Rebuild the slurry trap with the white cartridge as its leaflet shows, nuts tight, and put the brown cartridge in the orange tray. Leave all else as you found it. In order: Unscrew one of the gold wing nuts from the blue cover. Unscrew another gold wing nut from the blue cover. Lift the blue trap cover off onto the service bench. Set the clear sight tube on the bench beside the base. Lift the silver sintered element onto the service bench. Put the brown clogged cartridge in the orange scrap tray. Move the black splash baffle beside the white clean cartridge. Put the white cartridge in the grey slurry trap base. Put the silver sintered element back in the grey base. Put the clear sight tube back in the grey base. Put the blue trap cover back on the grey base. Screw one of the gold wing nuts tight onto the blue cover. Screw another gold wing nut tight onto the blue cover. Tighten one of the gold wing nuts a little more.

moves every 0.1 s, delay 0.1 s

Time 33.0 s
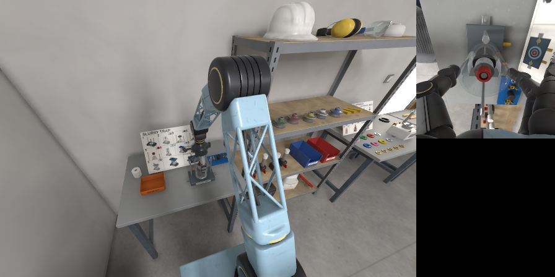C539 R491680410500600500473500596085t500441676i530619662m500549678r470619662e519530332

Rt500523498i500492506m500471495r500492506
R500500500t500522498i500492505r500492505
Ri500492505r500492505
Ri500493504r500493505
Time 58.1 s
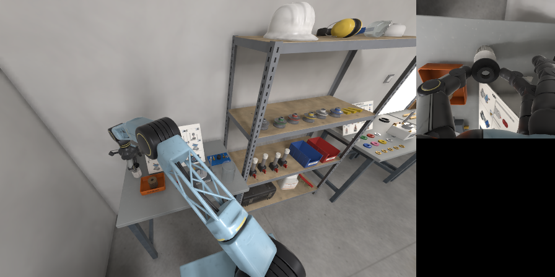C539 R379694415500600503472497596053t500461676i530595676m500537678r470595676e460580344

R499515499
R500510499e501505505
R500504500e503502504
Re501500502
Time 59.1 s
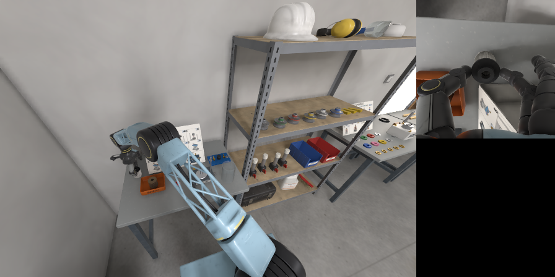C539 R379700415499600503472497596055t500460676i530595676m500538678r470595676e460583346

R500507500t500499500
R500513500t500499500m500501500
R500510501t500497500m500503500
Rt500496500i500512494m500504500r500512494
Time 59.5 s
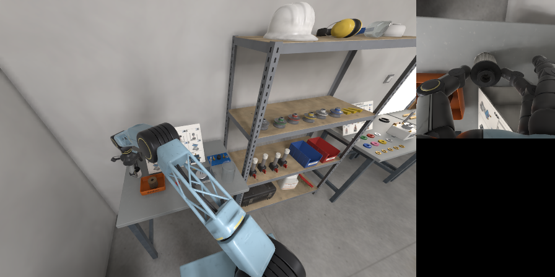C539 R379704415499600503472497596057t500459676i530596676m500540678r470595676e460585346

R500499500t500496500i500519489r500517491
Ri500518489r500517490
Rt500502500i500519486m500498500r500519486
R500501500t500506500m500494500r500514489
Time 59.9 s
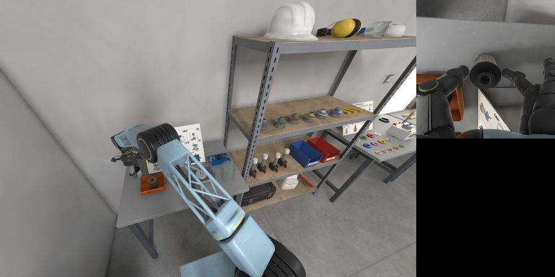C539 R379703415499600503472497596063t500456676i530617663m500542678r470616664e460585346

R500502500t500510500m500491500
Rt500505500i500502498m500495500
Rt500505500m500495500
Rt500502499m500496499
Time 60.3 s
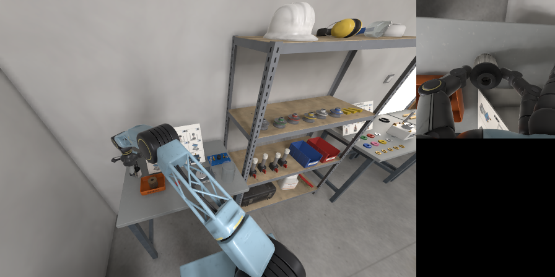C539 R378704415499600503472497596050t500462676i530624657m500536678r470624657e459585347

R501500500t500507498i500496504m500488497r500495504
Rt500512497i500493506m500481495r500493506
Rt500513497i500493506m500481495r500492506
Rt500513497i500492506m500481495r500492506
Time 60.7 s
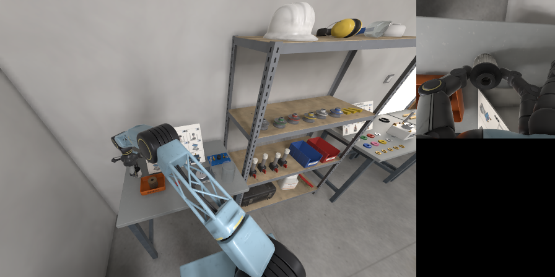C539 R379704415499600503472497596047t500463675i530619662m500534678r470618663e459585347

R500498500i500492506r500492506
R500492500i500492506r500492505
R500482500i500492505r500492505
R501468499i500493505r500492505
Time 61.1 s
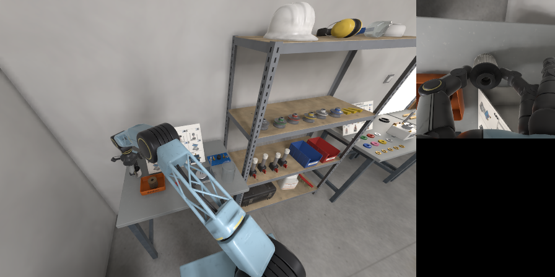C539 R379701415499600503472497596047t500463676i530609669m500534678r470608669e460583346

R503457498499500500500i500495503r500492505
R505451496i500496502r500492504
R507451495i500500499r500493503
R508451493i500498501r500495502
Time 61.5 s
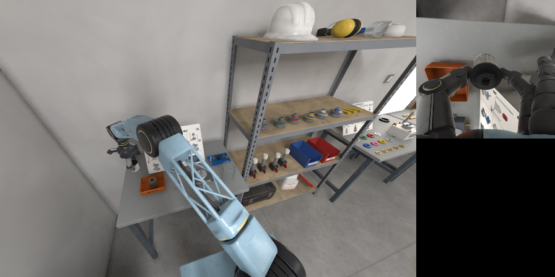C539 R380681414499600502472497596047t500463676i530603673m500534678r470598675e465572342

R511452491i500495502r500497502
R514453489
R517454487
R519455486i500495502r500499500
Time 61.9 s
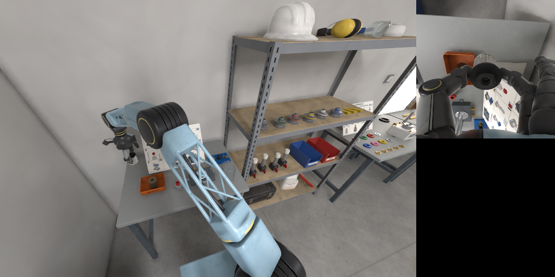C539 R386660409499600503472497596047t500463675i530598675m500534678r470595676e472557336

R521457485
R523459485
R526460484
R529462484
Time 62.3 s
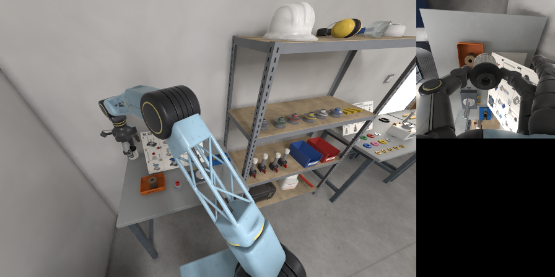C539 R396642402499600503472497596047t500463675i530594676m500534678r470594676e482543328

R532464483
R535467484
R537470485
R540472487
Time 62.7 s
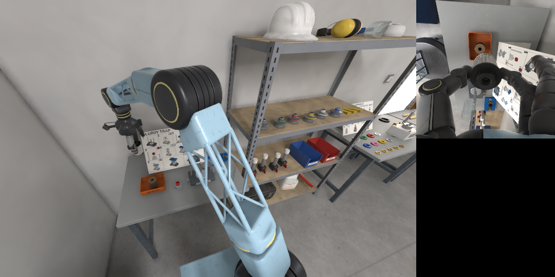C539 R411628395498600503472497596047t500463675i530594676m500534678r470595676e495530318

R542475488
R545479490
R547483493
R548487497
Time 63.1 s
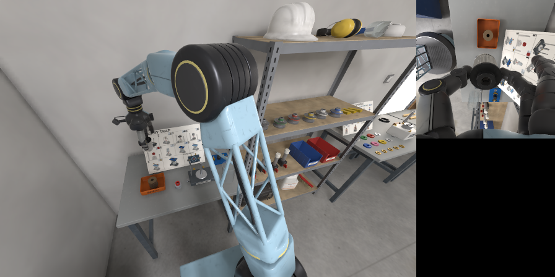C539 R430619390498600503472497596047t500463675i530594676m500534678r470595676e508520308

R550491500
R550496504
R549501507
R548506511
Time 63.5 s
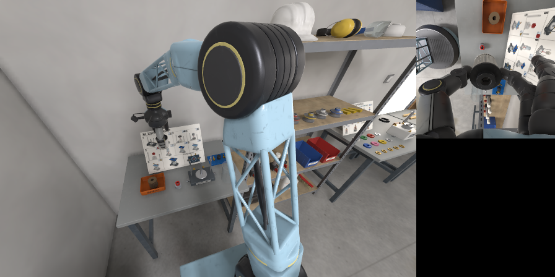C539 R451617391499600502472497596047t500463675i530594676m500534678r470595676e519515301

R547511513500500499500
R545516515
R542520517
R539525518
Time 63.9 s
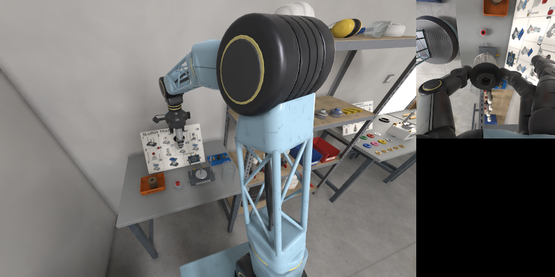C538 R471623397499600502472498596047t500463675i530594676m500534678r470595676e524514301

R536529518
R532534518
R527537517
R522541514
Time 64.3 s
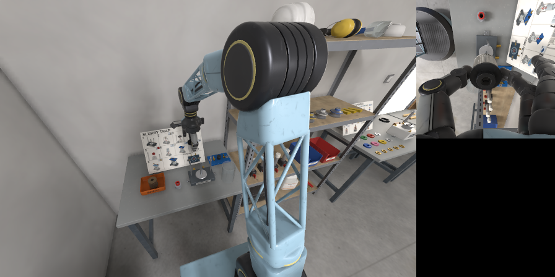C539 R485638405499600502472498596047t500463675i530594676m500534678r470595676e525517308

R518544512
R514546509
R509546506
R505537503
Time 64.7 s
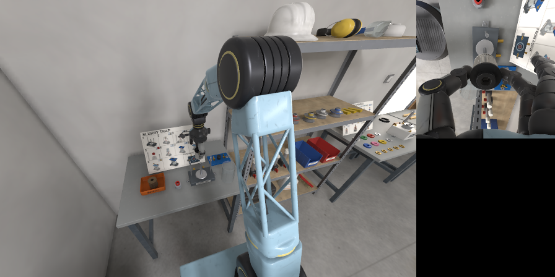C539 R491658409499600502472498596047t500463675i530594676m500534678r470595676e523521319

R502525501
R501512500
hold
hold
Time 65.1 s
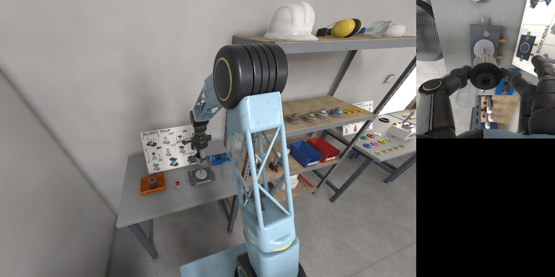C539 R492665409499600502472498596047t500463675i530594676m500534678r470595676e522523323

hold
hold
R500502500
R500504500
R500506500
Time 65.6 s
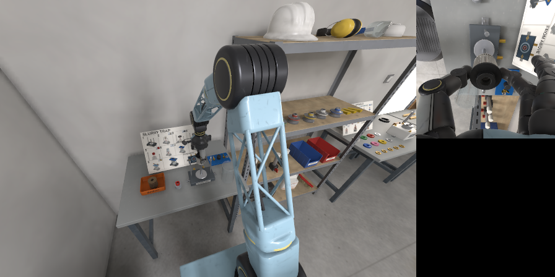C539 R492666409499600502472498596047t500463675i530594676m500534678r470595676e522524323

R500505500
R500505500
R500505500
hold
